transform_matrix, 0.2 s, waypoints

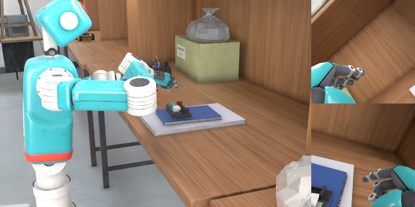R 393 -6 153, 37 49 -79, 90 -40 17, 40, tips 10 -3 82, 10 65 83, 4 29 49, -6 27 43, -14 25 39. L 380 222 121, 78 -22 -58, -61 -10 -79, 63, tips 10 8 81, 14 -67 83, 2 -70 82, -9 -70 80, -18 -69 68. Camera 9 -1139 456, 28 92 -29, 95 -30 -3
right matrix: 0.229 0.900 0.371 0.393 0.771 -0.400 0.495 -0.006 0.594 0.173 -0.786 0.153; gripper: 0.040; thumb: 0.010 -0.003 0.082; index: 0.010 0.065 0.083; middle: 0.004 0.029 0.049; ring: -0.006 0.027 0.043; little: -0.014 0.025 0.039
left matrix: -0.119 -0.609 0.784 0.380 -0.969 -0.100 -0.224 0.222 0.215 -0.787 -0.578 0.121; gripper: 0.063; thumb: 0.010 0.008 0.081; index: 0.014 -0.067 0.083; middle: 0.002 -0.070 0.082; ring: -0.009 -0.070 0.080; little: -0.018 -0.069 0.068

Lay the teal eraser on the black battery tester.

right matrix: 0.229 0.900 0.371 0.394 0.771 -0.400 0.495 -0.006 0.594 0.173 -0.786 0.153; thumb: 0.010 -0.004 0.082; index: 0.010 0.065 0.082; middle: 0.004 0.029 0.048; ring: -0.007 0.027 0.043; little: -0.014 0.025 0.038
left matrix: -0.119 -0.609 0.784 0.378 -0.970 -0.100 -0.224 0.221 0.214 -0.787 -0.578 0.121; thumb: 0.010 0.008 0.082; index: 0.014 -0.068 0.083; little: -0.018 -0.068 0.068
